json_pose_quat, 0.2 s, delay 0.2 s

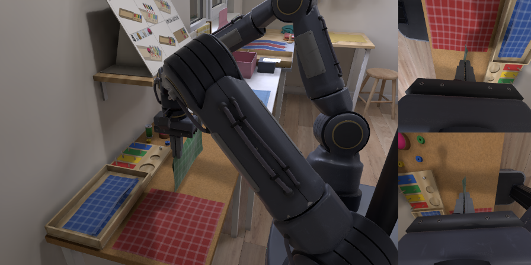R 486 -291 933, 1 0 -100, -100 -6 -1, 2. L 474 -98 932, 1 0 -100, 100 6 1, 2. Base. Camera 147 531 1405, 33 -80 -50, -93 -37 -1
{"right": {"position": [0.486, -0.291, 0.933], "rotation": [0.003, -0.729, 0.685, -0.002], "gripper": 0.002}, "left": {"position": [0.474, -0.098, 0.932], "rotation": [0.003, 0.686, 0.728, 0.002], "gripper": 0.002}, "base": [0.000, 0.000, 0.000]}

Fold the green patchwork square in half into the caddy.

{"right": {"position": [0.490, -0.243, 0.934], "rotation": [0.006, -0.731, 0.682, -0.007], "gripper": 0.001}, "left": {"position": [0.478, -0.049, 0.934], "rotation": [0.007, 0.683, 0.731, 0.004], "gripper": 0.000}}
